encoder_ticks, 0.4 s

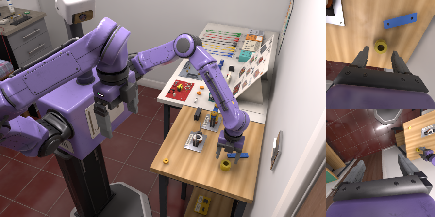R joints 162 36 61 85 27 -151 109, 377 -194 491, 0 0 -100, 0 100 0, 94. L joints 127 14 23 83 -17 -63 -38, 574 196 69, 0 0 -100, 99 17 0, 65. Torso joints 741. Base. Camera 729 -564 941, -40 66 -64, 85 52 0
3895,2455,2745,3015,2357,326,3288,94,3495,2209,2313,2991,1856,1333,1618,65,741,0,0,2048

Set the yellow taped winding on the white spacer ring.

3896,2457,2745,3017,2356,327,3288,94,3432,2204,2311,2980,1804,1400,1616,65,742,0,0,2048
